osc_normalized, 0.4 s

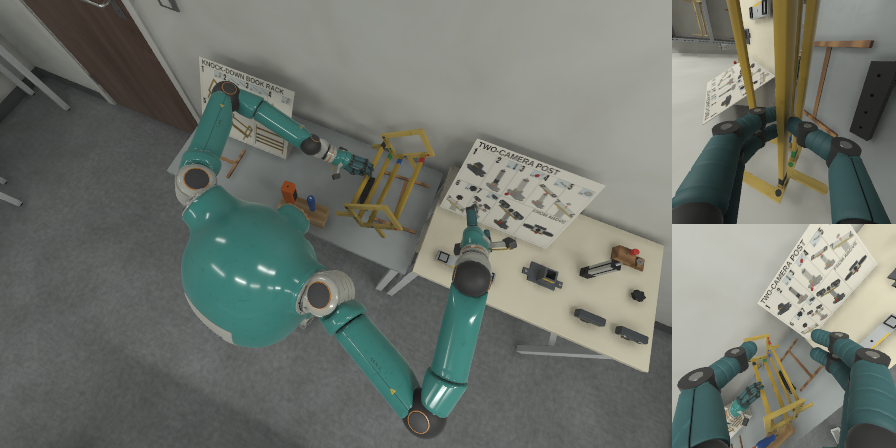R 417 -423 494, 81 13 -57, -30 -74 -60, 59, tips 0 -39 145, 12 37 146, -12 37 147. L 499 -49 206, 38 -80 -46, -15 44 -89, 3, tips 0 10 144, 12 -9 146, -12 -10 147. Base. Camera -37 -311 1295, 27 20 -94, 62 -79 1

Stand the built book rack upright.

[0.000, 0.000, 0.000, 0.000, 0.000, 0.000, 0.05, 0.000, 0.000, 0.000, 0.000, 0.000, 0.000, 0.000, 0.000, 0.000, 0.206, -0.186, -0.275, 0.249, -0.050, -0.091, 0.99, 0.000, 0.000, 0.000, 0.000, 0.000, 0.000, 0.000, 0.000, 0.000, 0.000, 0.000, 0.000]
